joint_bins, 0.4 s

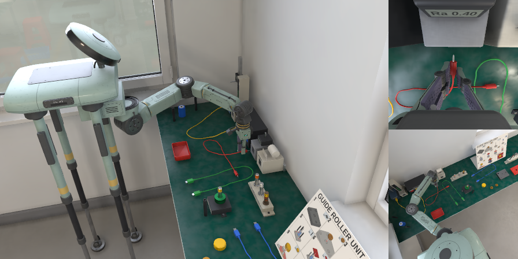R joints -31 101 94 88 -101 -86 -56, 777 -125 55, 0 0 -100, 0 -100 0, 12. Torso joints 613. Base. Camera 322 -1508 1175, 12 82 -56, 98 -19 -6

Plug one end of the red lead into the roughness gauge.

133 126 128 117 129 127 132 0 128 128 128 128
